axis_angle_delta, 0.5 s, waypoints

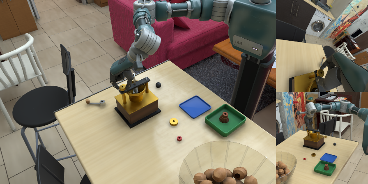R 622 -190 171, -1 0 -100, 66 -75 0, 12, tips 15 28 124, 15 66 125, 7 45 63, -10 43 55, -22 42 51. Camera 1013 424 796, -45 -59 -67, -76 65 -7

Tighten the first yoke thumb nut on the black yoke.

position: 0.0 -0.1 0.1; rotation: 0.01 0.01 1.00 52.8; gripper: 2.1; thumb: 0.0 -0.7 0.0; index: 0.0 0.5 0.0; middle: 0.0 -0.2 0.8; ring: 0.0 -0.3 0.5; little: 0.0 -0.2 0.4
